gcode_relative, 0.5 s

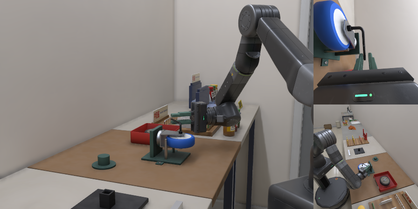R 630 127 128, 19 98 0, 0 0 100, 15. Base. Camera -367 689 375, 88 -43 -17, -44 -90 -1

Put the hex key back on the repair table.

G91 G1 X0.4 Y-0.1 Z-0.3 A0.1 B0.2 C0.0 S0.0
